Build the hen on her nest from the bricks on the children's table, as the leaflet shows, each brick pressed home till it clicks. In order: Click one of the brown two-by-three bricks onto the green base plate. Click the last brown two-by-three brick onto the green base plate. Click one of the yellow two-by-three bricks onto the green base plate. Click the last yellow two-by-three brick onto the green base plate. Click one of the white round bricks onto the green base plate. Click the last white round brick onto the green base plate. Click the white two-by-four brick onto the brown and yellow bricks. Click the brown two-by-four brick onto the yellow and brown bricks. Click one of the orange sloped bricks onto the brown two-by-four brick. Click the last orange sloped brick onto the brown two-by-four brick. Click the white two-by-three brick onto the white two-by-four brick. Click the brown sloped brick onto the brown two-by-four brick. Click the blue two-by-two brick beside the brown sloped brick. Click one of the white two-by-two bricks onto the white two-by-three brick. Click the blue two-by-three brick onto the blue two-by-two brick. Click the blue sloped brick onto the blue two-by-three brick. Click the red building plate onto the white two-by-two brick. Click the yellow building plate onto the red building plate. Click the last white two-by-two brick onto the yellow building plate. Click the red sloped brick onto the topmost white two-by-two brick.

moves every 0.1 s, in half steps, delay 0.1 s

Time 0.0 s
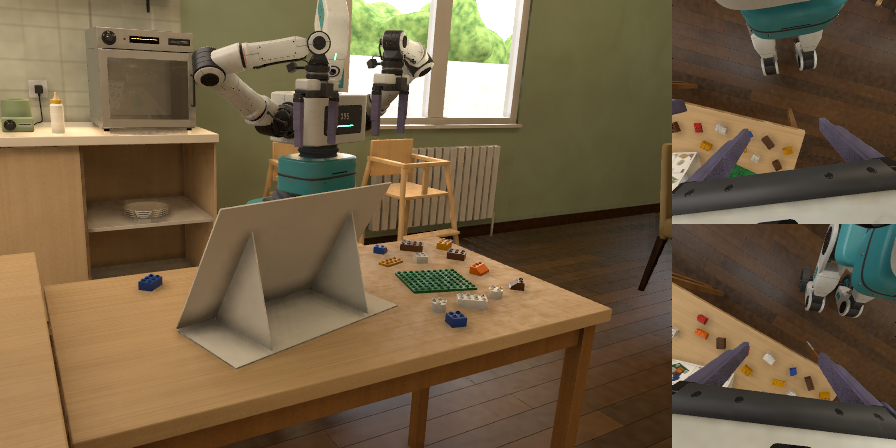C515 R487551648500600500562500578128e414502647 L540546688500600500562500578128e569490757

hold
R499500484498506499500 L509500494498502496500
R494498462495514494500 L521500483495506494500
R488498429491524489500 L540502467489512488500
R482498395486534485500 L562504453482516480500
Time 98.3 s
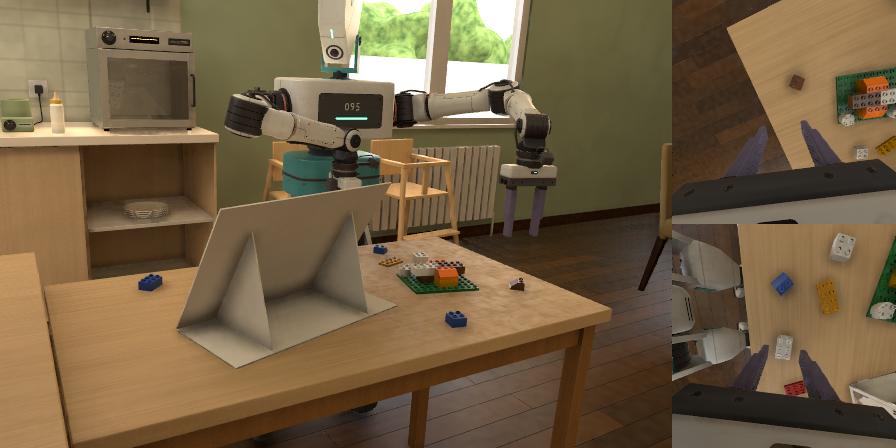C515 R508611617500600500533500405057e451527571 L618596595500600500403500474062e621514668

L500500500
hold
R500506500
R500520500
R500532500e508510498
R500538500e507516500 Le500500500
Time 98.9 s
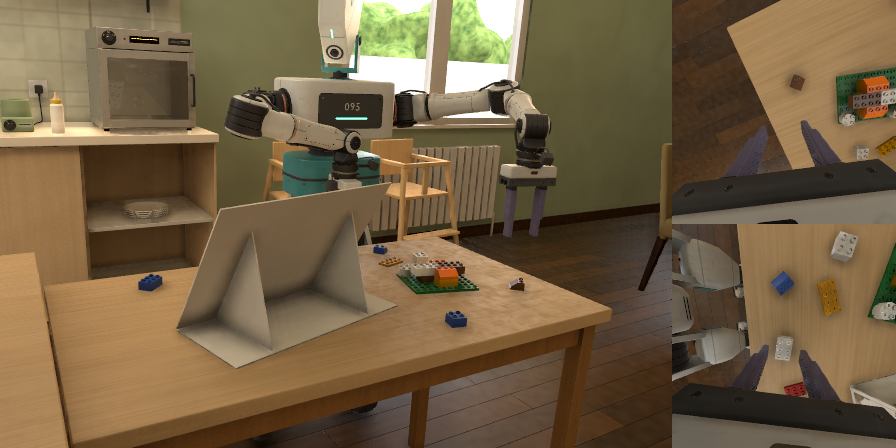C515 R508614617500600500533500406057e452529571 L618596595500600500403500474062e621514668

R500534500
R500524500
R500512500500500500460
R500504500500500500460
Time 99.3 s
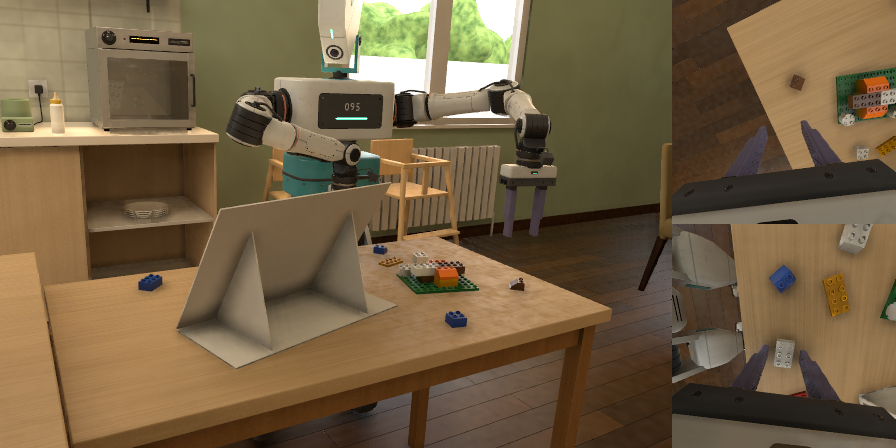C515 R508620617500600500533500405057e452532571 L618595595500600500403500474062e621514668

R500500500500500500460
R500500500
R500500500500500500460
R500500500500500500469
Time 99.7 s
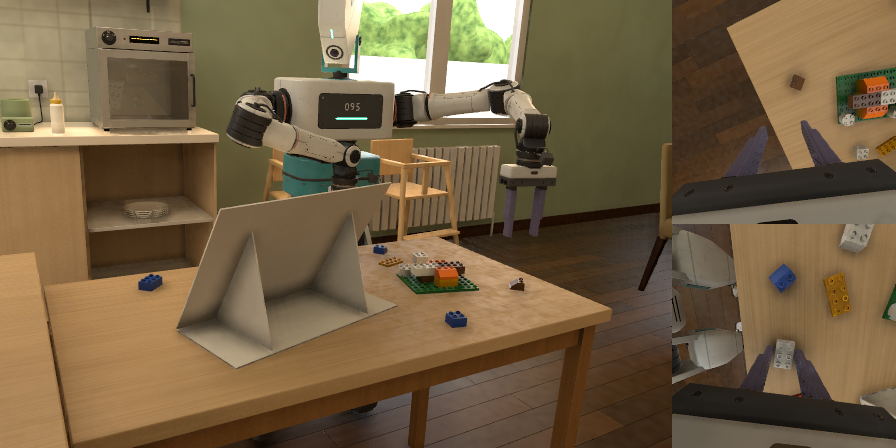C515 R508620617500600500533500406031e452532571 L618595595500600500403500474062e621514668

hold
hold
R503490495
R510472490
R529460472
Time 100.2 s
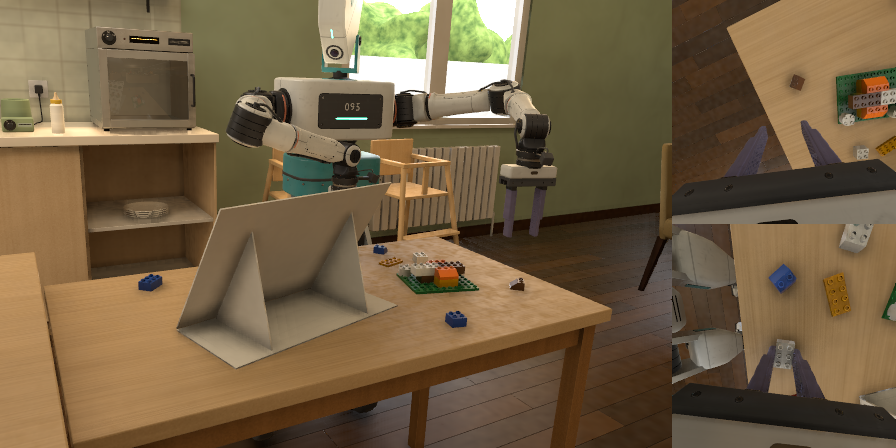C515 R508618616500600500533500405031e452530571 L618596595500600500403500474062e621514668

R559458446500502500500
R578464430500504500500
R585472423500504500500
R586478421498504499500
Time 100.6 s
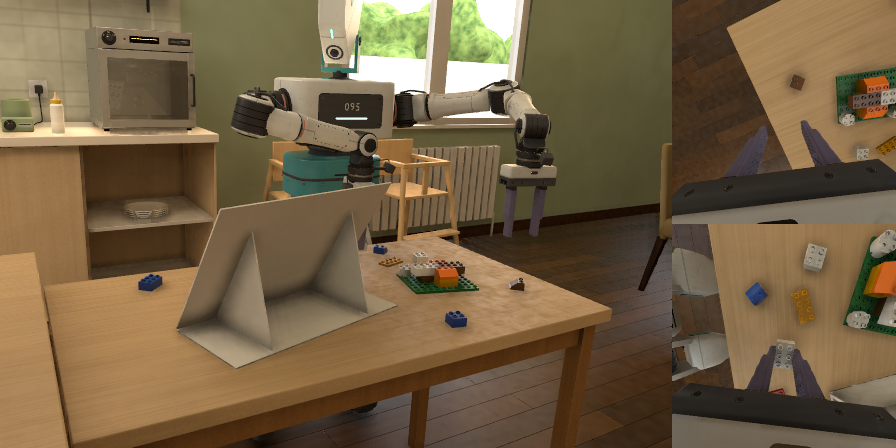C515 R522610604499600500531500405031e458526572 L618596595500600500403500474062e621514668

R587480419498504499500
R587480419498504499500e559490514
R586482421
R578484425497504498500
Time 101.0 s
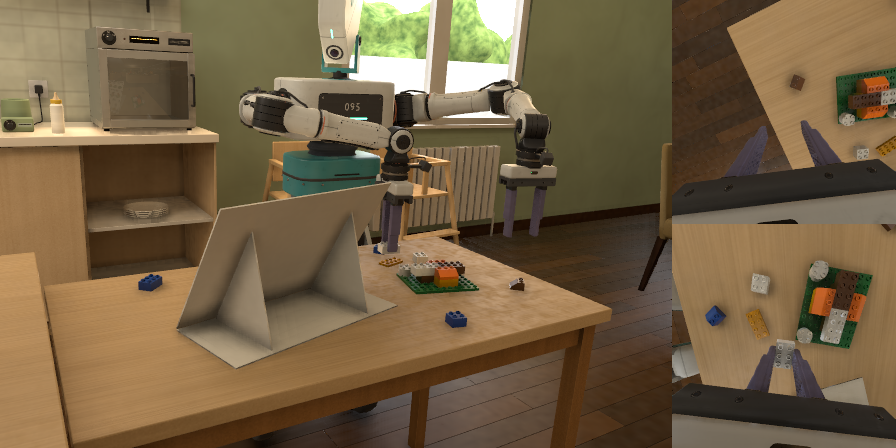C515 R541605586499600501528501404031e471525575 L618596595500600500403500474062e621514668

R566492436
R549502454
R528514473
R514516487
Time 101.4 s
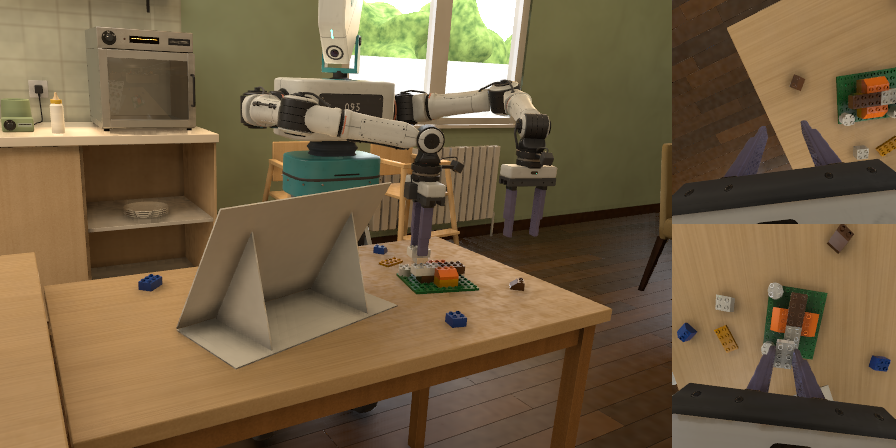C515 R554604574499600501526501404031e481527579 L619596595500600500403500474062e621514668

hold
R501500498
hold
R498500499500502500500
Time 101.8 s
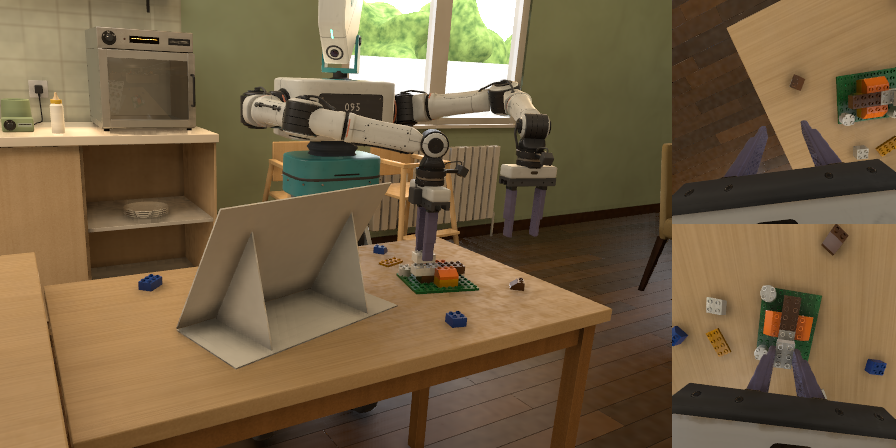C515 R555606573500600500527500404031e481528579 L618595595500600500403500474062e621514668

hold
hold
R500506500
R500510500
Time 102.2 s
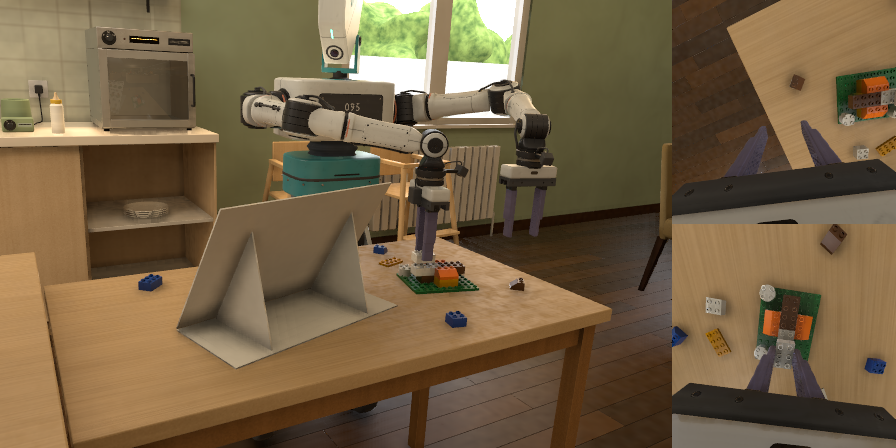C515 R555606573500600500526500403031e481528579 L618596595500600500403500474062e621514668

R502512501
R502512501
R500520500
R498530499
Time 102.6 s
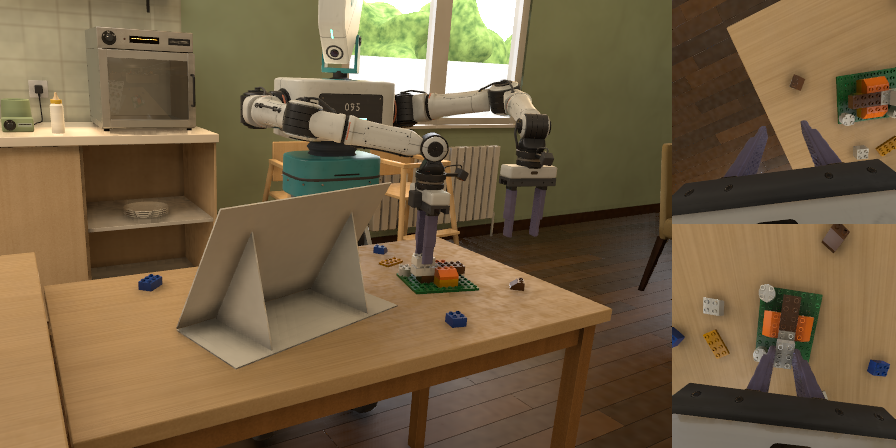C515 R555608573500600500526500403031e482529579 L618595595500600500403500474062e621514668

R498536499
R498536499
hold
R498538499
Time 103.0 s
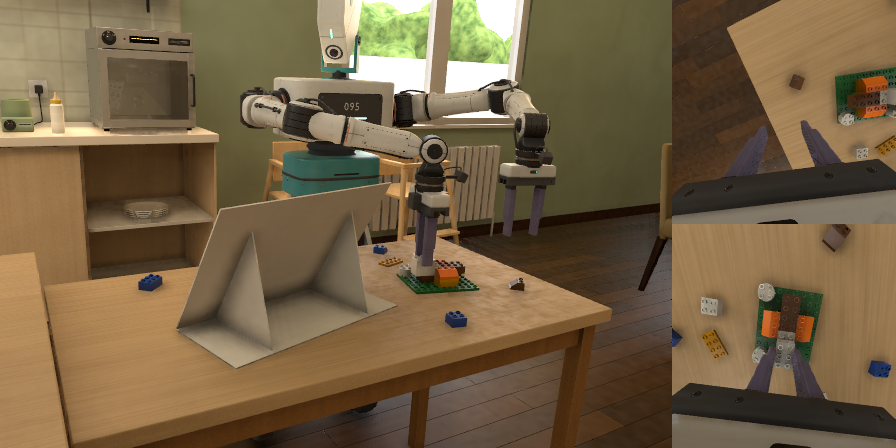C515 R555609573500600500526500403031e482530579 L618595595500600500403500474062e621514668

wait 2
R500520500
R500504500500500500516
R500502500
R500500500
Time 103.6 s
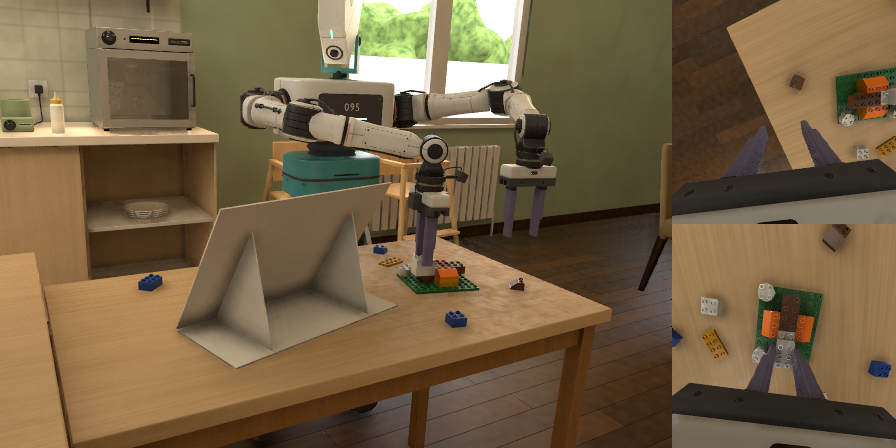C515 R556609573500600500526500403031e482529579 L618596595500600500403500474062e621514668

hold
R500496500 L500500500500502500494
R500480500 L499504494500516500500
R497458501 L497508486500534500500
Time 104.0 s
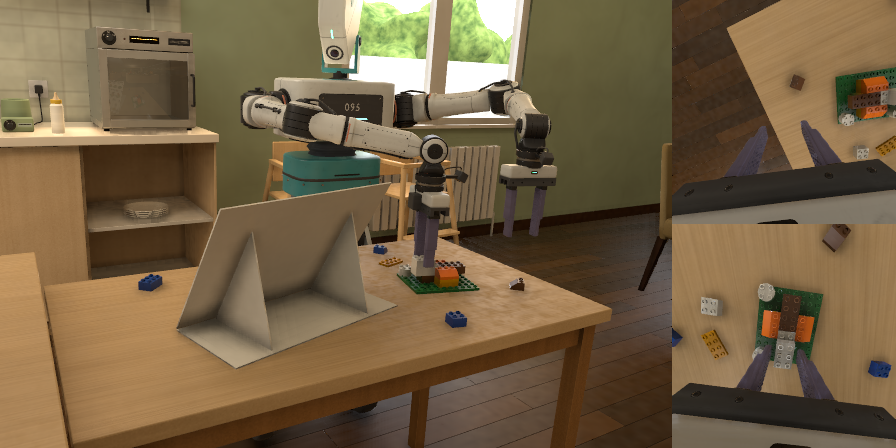C515 R555608573500600500526500403047e481528579 L618595594500600500403500477062e620515668

R482434502502500501500 L496514478500556500500
R460418502 L492516473500574500500
R431426501 L492518470500582500500
R406444503 L491518467500584500500
